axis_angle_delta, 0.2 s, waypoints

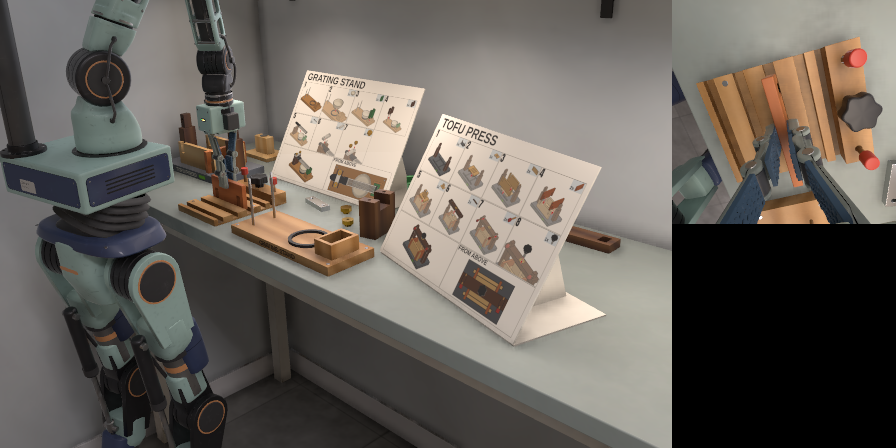R 323 -27 73, 0 0 -100, 98 -20 0, 11. Base. Camera -853 -1252 612, 74 57 -37, 59 -80 -5

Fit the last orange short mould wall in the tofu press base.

position: 0.2 0.2 2.8; gripper: 0.0
base: 0.0 0.0 0.0
